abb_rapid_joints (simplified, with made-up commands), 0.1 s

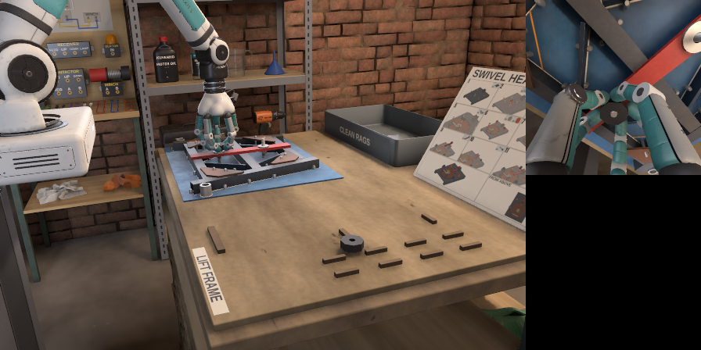R joints -30 28 114 0 39 128, 478 243 69, -1 0 -100, -15 -99 0, 32, tips 0 -23 145, 17 -16 144, 21 13 145, -3 25 144, -24 -5 145. Torso joints 694. Base. Camera 256 -935 394, 27 91 -33, 95 -30 -4
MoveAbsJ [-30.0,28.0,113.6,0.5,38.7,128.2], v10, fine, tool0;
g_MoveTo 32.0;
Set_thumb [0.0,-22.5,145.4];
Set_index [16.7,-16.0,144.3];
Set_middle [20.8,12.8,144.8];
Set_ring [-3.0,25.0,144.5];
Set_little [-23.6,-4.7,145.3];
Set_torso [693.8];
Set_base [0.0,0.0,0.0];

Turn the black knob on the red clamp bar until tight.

MoveAbsJ [-30.2,27.5,114.0,-0.3,38.5,143.4], v40, fine, tool0;
g_MoveTo 17.0;
Set_thumb [1.0,4.5,128.4];
Set_index [-6.7,20.5,117.3];
Set_middle [-17.0,-3.3,117.8];
Set_ring [-4.4,-21.4,114.9];
Set_little [17.9,-14.2,116.2];
